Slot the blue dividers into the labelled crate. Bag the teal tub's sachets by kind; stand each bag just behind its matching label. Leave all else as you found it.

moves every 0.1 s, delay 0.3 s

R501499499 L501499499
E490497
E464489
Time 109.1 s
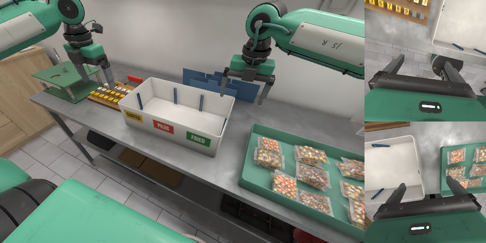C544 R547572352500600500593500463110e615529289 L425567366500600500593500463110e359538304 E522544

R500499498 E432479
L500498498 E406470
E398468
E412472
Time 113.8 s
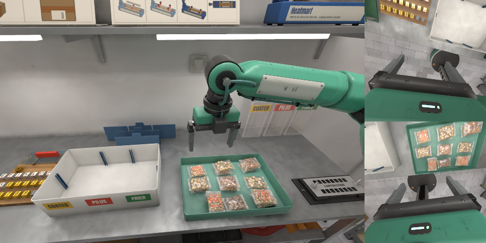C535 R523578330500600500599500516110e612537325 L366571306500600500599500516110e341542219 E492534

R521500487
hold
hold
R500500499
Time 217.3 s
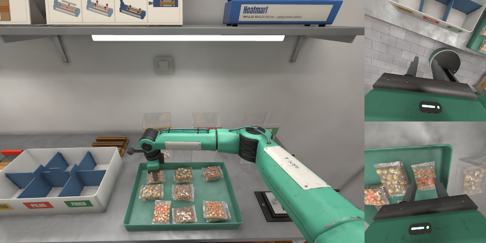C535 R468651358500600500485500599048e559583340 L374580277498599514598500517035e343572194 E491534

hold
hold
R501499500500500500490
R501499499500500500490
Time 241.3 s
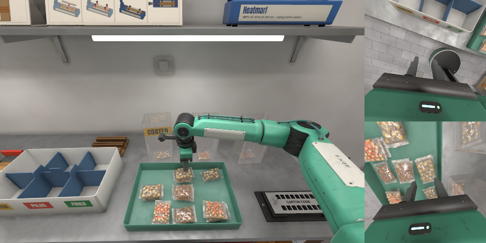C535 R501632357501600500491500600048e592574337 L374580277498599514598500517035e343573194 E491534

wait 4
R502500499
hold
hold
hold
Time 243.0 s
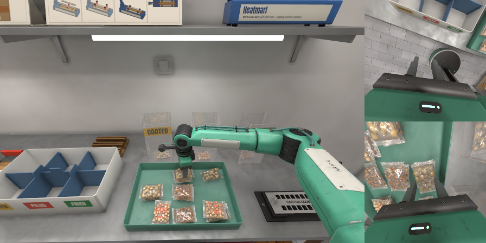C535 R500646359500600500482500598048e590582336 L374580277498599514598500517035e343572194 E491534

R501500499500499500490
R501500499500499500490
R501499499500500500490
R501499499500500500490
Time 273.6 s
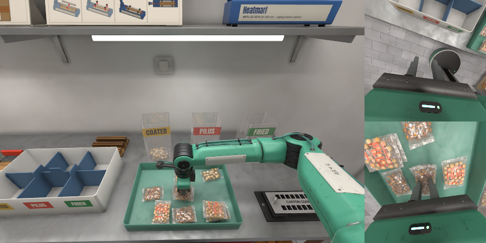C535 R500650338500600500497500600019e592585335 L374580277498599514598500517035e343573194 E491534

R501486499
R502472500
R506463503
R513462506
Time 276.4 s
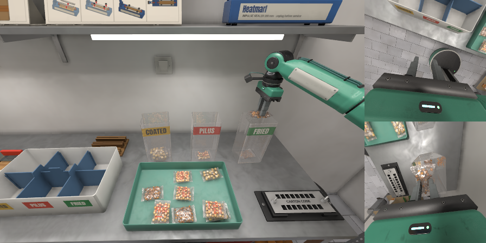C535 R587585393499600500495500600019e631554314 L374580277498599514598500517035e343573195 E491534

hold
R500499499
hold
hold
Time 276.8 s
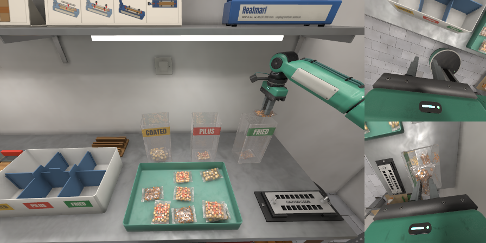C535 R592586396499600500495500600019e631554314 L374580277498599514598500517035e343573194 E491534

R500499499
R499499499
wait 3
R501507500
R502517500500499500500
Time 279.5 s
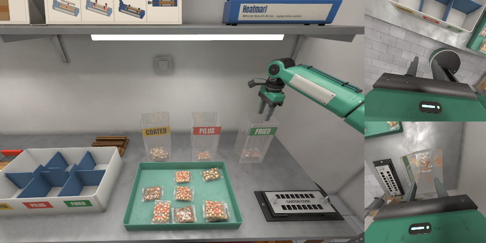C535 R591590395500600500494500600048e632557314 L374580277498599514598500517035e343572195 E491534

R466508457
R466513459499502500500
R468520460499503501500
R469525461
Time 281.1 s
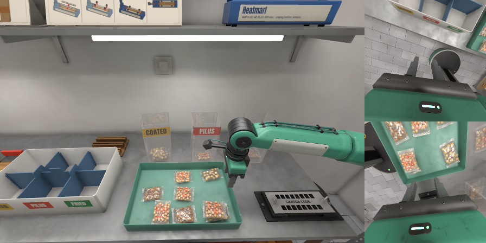C535 R540622331501600500506500600048e632568314 L374580277498599514598500517035e343573195 E491534

R487512483e487507509
R495505492e493504504
R500501497e498504500
R501500499e500503499
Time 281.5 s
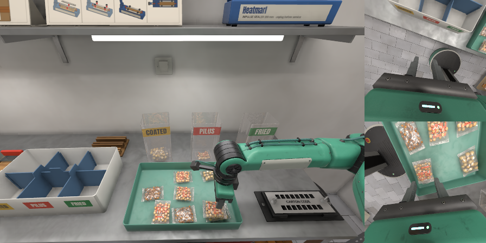C535 R530632319500600501509499600048e624574320 L374580277498599514598500517035e343573195 E491534

hold
hold
hold
R501499499
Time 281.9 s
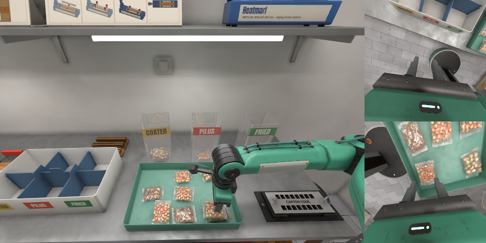C535 R530633318500600500509500600048e622576321 L374580277498599514598500517035e343573195 E491534

hold
R502499499
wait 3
R501513501500497500500
R501526502500495500500
R501530502500496500500
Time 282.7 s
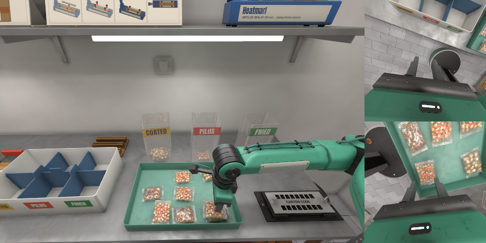C535 R530633318500600500509500600048e623576321 L374580277498599514598500517035e343573194 E491534

R501527501500498500500
R501523500
R501519499
R501511499
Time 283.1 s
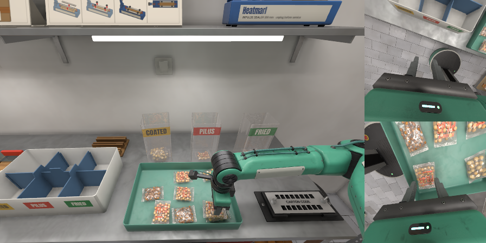C535 R530641319500600500504500600048e623580320 L374580277498599514598500517035e343573194 E491534

hold
hold
R501500499500500500490
R501500499500500500490
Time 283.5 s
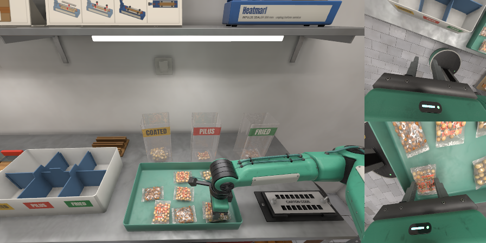C535 R530650319500600500503500600048e622584319 L374580277498599514598500517035e343573194 E491534

R501500499500500500490
R501499499500500500490
R501499500500500500490
R501499500500500500490
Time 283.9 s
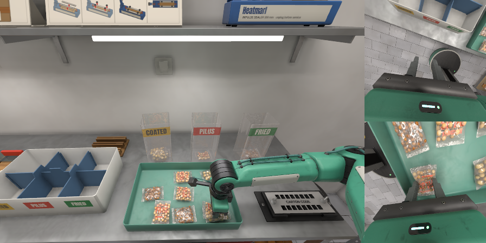C535 R530650319500600500503500600038e622584319 L374580277498599514598500517035e343573194 E491534

hold
R501500499
hold
hold
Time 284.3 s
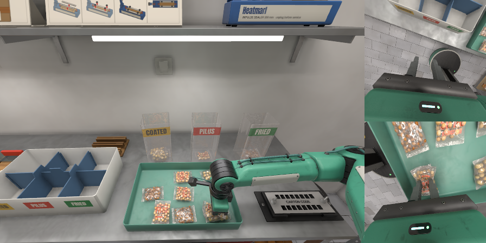C535 R530650319500600500503500600020e622584319 L374580277498599514598500517035e343573194 E491534

R501498499
R501487499e500490503
R500474500
R500465504
R501462509
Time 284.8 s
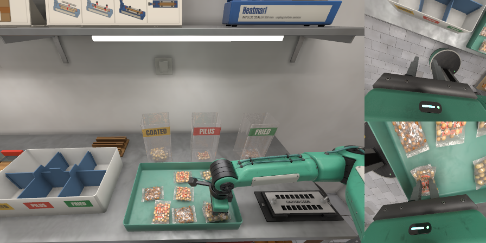C535 R530649319500600500503500600019e622584319 L374580277498599514598500517035e343573194 E491534

R501461519500499500500
R501461528
R500461533500499500500
R500461535
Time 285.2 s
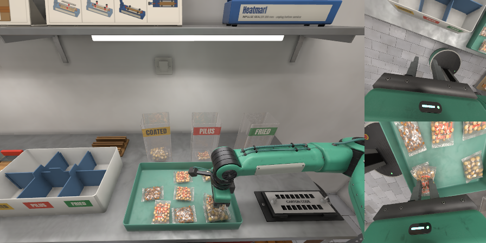C535 R530636321500600500503500600019e623576321 L374580277498599514598500517035e343573195 E491534

R500461535500499500500
R500461535e492480507 Le500499502
R500462535501499500500e490480508
R500462535501499500500e488481508
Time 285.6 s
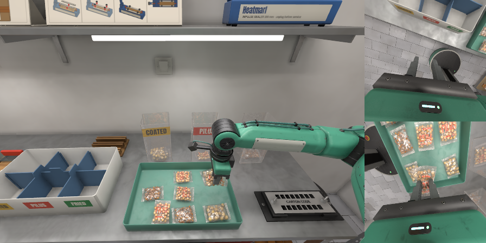C535 R530619335500600500502500600019e622568322 L374580277498599514598500517035e343573195 E491534

R500462534500499500500
R500462535500499500500
R501465538501499500500
R500469541501499500500
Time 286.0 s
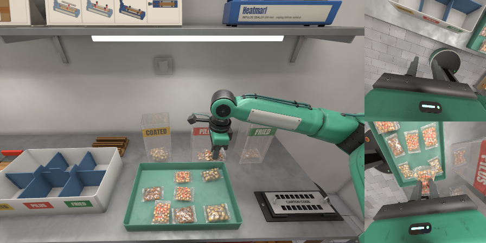C535 R529603350500600500500500600019e618560325 L374580277498599514598500517035e343573195 E491534

R500478545501499500500
R500487548500499499500
R500496550500499499500e473494513
R500502549501499500500e475495511
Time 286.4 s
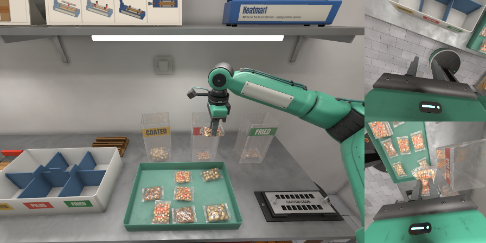C535 R528588366500600500498500600019e611554329 L374580277498599514598500517035e343573195 E491534

R501503541502499500500
R501502530
R501501516
hold
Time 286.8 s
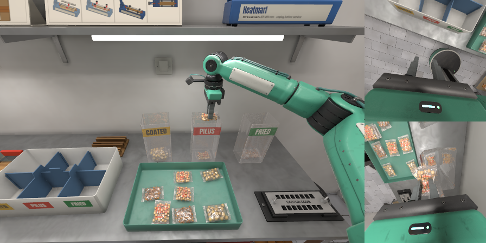C535 R527585387500600499497501600019e601551334 L374580277498599514598500517035e343573194 E491534

hold
hold
R501508502
R502517503
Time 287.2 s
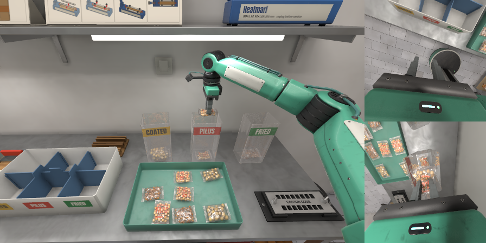C535 R527586396500600500496500600019e596551336 L374580276498599514598500517035e343573194 E491534

R502529502
R502536500
R502538499
R502534499e502515500
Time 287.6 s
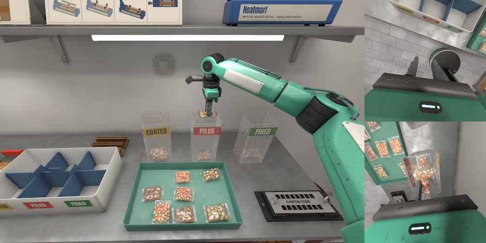C535 R527589397500600500496500600019e596553336 L374580277498599514598500517035e343573195 E491534

R501527499e500510501
R501518498500499500529
R501509498
hold
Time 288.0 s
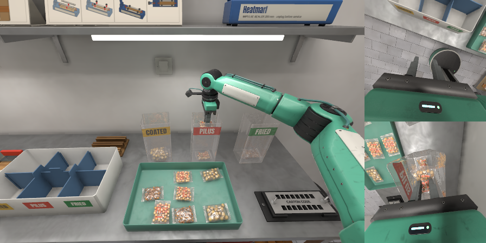C535 R528605397500600500496500600019e597560336 L374580276498599514598500517035e343573194 E491534

hold
hold
hold
R501496500
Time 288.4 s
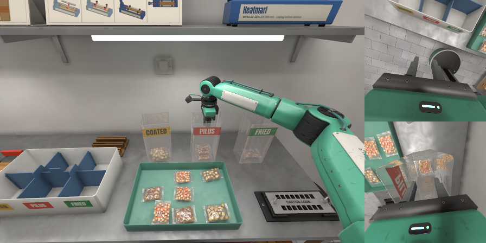C535 R528610397500600500495500600048e598562336 L374580276498599514598500517035e343573194 E491534

R501480500
R501462499
R500453497
R499455494
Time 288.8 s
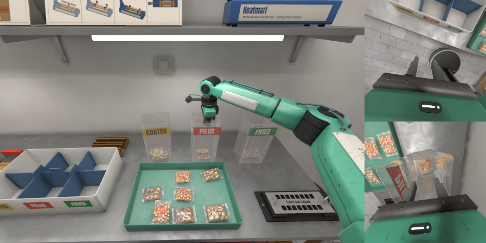C535 R528610397500600500495500600048e597562336 L374580276498599514598500517035e343573194 E491534

R494466480e500483499
R489478464e509489495
R486492454500498500500e511497495
R485502451
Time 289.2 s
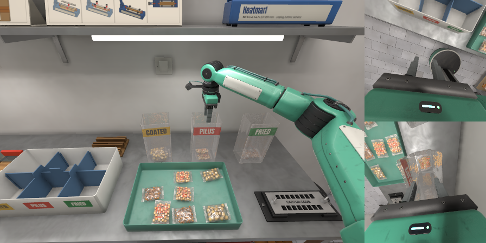C535 R527593396500600500495500600048e597555336 L374580276498599514598500517035e343573194 E491534

R485512451499498501500
R486520452499498501500
R486526454
R486530457499498500500e502514500
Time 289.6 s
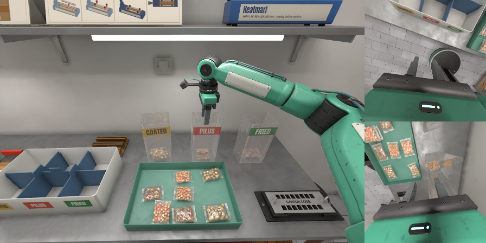C535 R521587379501600501494499600048e601552334 L374580277498599514598500517035e343573195 E491534

R487532458499498500500e499514501
R487532458e499514501
R487532458500498501500
R487532459
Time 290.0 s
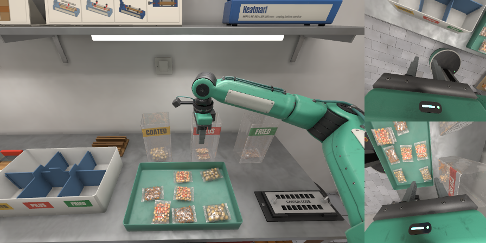C535 R515598360500600500491500600048e603558333 L374580277498599514598500517035e343573195 E491534

R487531459500498500500
R488532459499498500500
R487531459
R488530460500498501500
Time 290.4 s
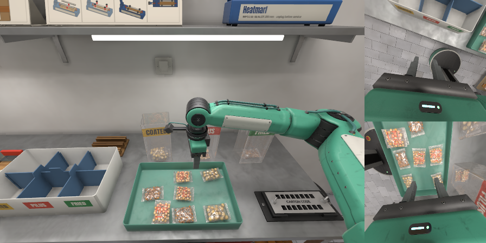C535 R510612342500600501489499599048e602564334 L374580277498599514598500517035e343573195 E491534

R489527464
R491522470
R495513481499499500500e489508502
R498506491e494502501
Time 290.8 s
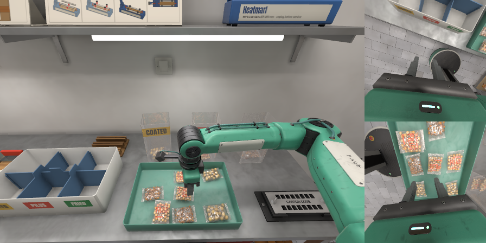C535 R504626325500600500486500599048e597572336 L374580277498599514598500517035e343573195 E491534

Re500498501
hold
hold
hold
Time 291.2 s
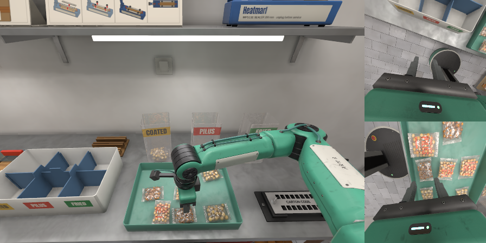C535 R502633317500600500485500599048e592577337 L374580277498599514598500517035e343573195 E491534

R501517499
R500535499
R501540499
R501536499
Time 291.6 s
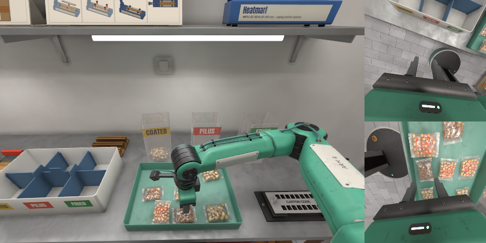C535 R502633317500600500485500599048e592576337 L374580277498599514598500517035e343573195 E491534

R501533499
R501528499
R501516499
R501505499501500500497
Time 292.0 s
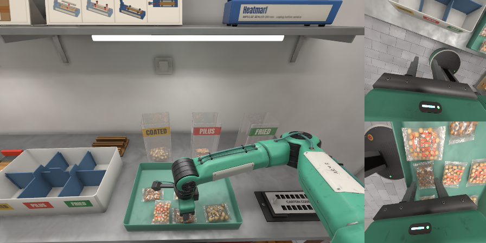C535 R501648316500600499485501599048e592585335 L374580277498599514598500517035e343573195 E491534

R501500499501500500490
hold
R501500500500500500509
R501500500500500500490
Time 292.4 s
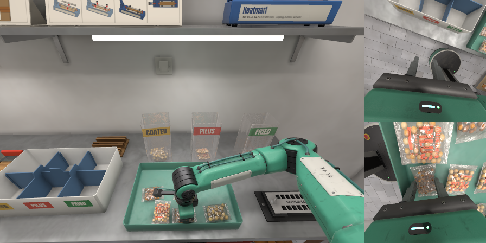C535 R501656317500600500485500599047e592589334 L374580277498599514598500517035e343573195 E491534

R501499499500500500490
R501499499500500501490
R501499499500500501490
R501500499500500500490
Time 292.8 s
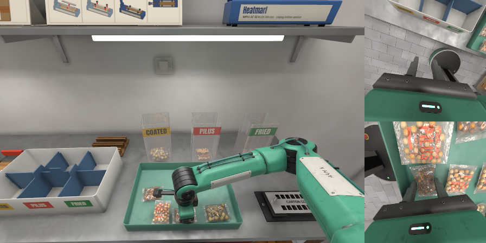C535 R501656317501600500485500599044e592589334 L374580277498599514598500517035e343573195 E491534

R501500499500500500492
hold
R501499500
hold
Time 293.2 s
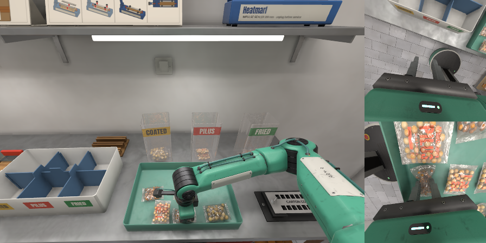C535 R501656316500600500485500599025e592589334 L374580277498599514598500517035e343573195 E491534

hold
R501498499
R501486499
R502472500
R506464504
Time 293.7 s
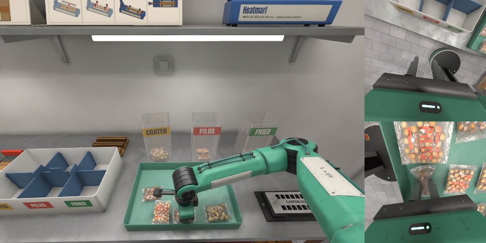C535 R501656317500600500485500599020e592589334 L374580277498599514598500517035e343573195 E491534

R512462509
R522463517500501500500
R531466524e531473491
R534468527500501500500
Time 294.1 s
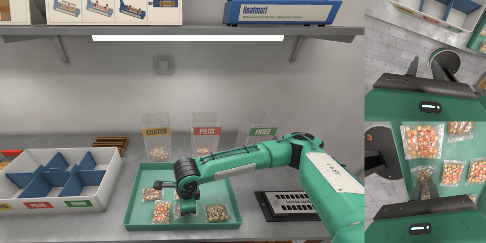C535 R503644318500600500485500599020e594584335 L374580277498599514598500517035e343573195 E491534

R535469528500501500500
R535469529500501499500
R535469529500501499500
R535469528500501500500
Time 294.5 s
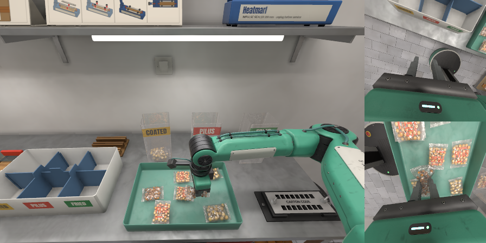C535 R515630328499600500486500599020e606574331 L374580277498599514598500517035e343573195 E491534

R536469529500501500500
R536469529500501499500
R535469528500501499500e518485486
R534469528e516485486
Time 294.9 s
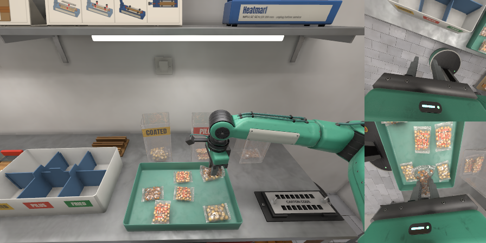C535 R529616341500600500487500599020e619566324 L374580277498599514598500517035e343573195 E491534

R535469528501501500500e514487487
R536469528501502500500
R535469528
R535470529500501499500
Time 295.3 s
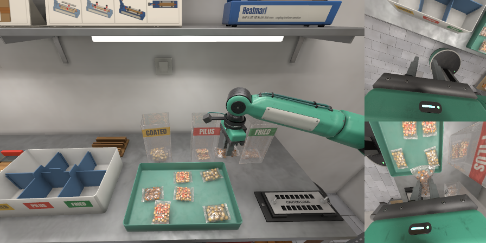C535 R544603354500600500489500599020e628560318 L374580277498599514598500517035e343573195 E491534

R536472530500501499500
R538477531
R540484532500501500500e502492497
R541492533500502500500
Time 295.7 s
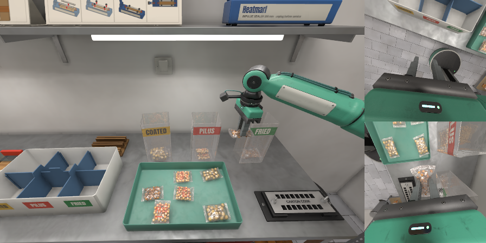C535 R559590367500600500490500600020e632556314 L374580277498599514598500517035e343573195 E491534

R542498534
R541502534501501499500
R540502533501501499500
R533502527
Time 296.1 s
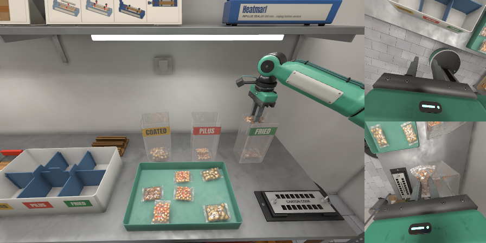C535 R575584382499600499492501600020e633553312 L374580277498599514598500517035e343573195 E491534

R525502520
R514501511
hold
hold
